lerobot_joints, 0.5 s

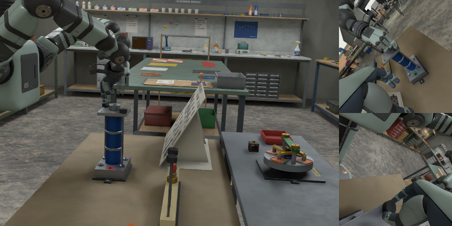R joints 137 19 43 106 5 -48 -95, 397 -11 237, 0 -1 -100, -45 89 -1, 10, tips 12 24 104, 12 56 105, 6 37 54, -8 34 49. L joints 145 57 46 121 39 -32 -89, 412 173 251, 0 0 -100, -26 97 0, 52, tips 12 -7 105, 20 -71 105, 5 -71 105, -9 -34 55. Torso joints 709. Base. Camera 677 -1355 502, -4 98 -21, 100 5 4
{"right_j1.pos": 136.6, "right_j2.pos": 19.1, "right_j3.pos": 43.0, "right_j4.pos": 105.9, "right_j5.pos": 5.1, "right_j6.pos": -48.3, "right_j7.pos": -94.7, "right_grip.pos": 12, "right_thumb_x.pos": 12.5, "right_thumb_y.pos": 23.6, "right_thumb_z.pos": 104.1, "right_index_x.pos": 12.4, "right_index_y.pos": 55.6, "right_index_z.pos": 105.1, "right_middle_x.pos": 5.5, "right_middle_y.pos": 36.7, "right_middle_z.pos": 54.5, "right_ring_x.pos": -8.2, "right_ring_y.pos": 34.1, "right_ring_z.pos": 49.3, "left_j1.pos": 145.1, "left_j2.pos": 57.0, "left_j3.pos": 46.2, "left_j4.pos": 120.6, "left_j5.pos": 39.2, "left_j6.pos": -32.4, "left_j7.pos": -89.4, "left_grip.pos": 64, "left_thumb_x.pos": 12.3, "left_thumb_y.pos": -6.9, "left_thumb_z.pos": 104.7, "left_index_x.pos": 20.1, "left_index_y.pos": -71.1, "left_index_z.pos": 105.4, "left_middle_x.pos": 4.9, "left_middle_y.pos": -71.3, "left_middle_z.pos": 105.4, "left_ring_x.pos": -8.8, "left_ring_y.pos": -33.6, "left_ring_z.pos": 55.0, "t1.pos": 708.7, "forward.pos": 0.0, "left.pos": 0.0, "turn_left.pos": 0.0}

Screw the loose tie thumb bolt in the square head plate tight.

{"right_j1.pos": 144.4, "right_j2.pos": 24.9, "right_j3.pos": 48.4, "right_j4.pos": 127.6, "right_j5.pos": 21.0, "right_j6.pos": -5.4, "right_j7.pos": -44.5, "right_grip.pos": 0, "right_thumb_x.pos": 14.3, "right_thumb_y.pos": 41.2, "right_thumb_z.pos": 98.4, "right_index_x.pos": 15.5, "right_index_y.pos": 36.9, "right_index_z.pos": 98.9, "right_middle_x.pos": 5.5, "right_middle_y.pos": 37.7, "right_middle_z.pos": 52.5, "right_ring_x.pos": -8.2, "right_ring_y.pos": 35.1, "right_ring_z.pos": 47.3, "left_j1.pos": 145.0, "left_j2.pos": 56.9, "left_j3.pos": 46.2, "left_j4.pos": 120.5, "left_j5.pos": 39.2, "left_j6.pos": -32.3, "left_j7.pos": -89.5, "left_grip.pos": 65, "left_thumb_x.pos": 12.5, "left_thumb_y.pos": -6.5, "left_thumb_z.pos": 104.7, "left_index_x.pos": 20.0, "left_index_y.pos": -71.6, "left_index_z.pos": 105.4, "left_middle_x.pos": 4.9, "left_middle_y.pos": -72.1, "left_middle_z.pos": 105.4, "left_ring_x.pos": -8.8, "left_ring_y.pos": -33.6, "left_ring_z.pos": 55.0, "t1.pos": 709.5, "forward.pos": 0.0, "left.pos": -0.1, "turn_left.pos": 0.0}
